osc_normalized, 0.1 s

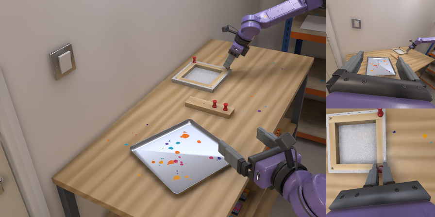R 500 -467 51, 41 -10 -91, -24 -97 0, 16. L 459 380 300, 60 -80 -7, -80 -60 -5, 94. Base. Camera 503 1014 819, 17 -81 -56, -98 -17 -5

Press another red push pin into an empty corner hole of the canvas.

[0.000, 0.000, 0.000, 0.000, 0.000, 0.000, 1.00, 0.000, 0.000, 0.000, 0.000, 0.000, 0.000, -1.00, 0.000, 0.000, 0.000]
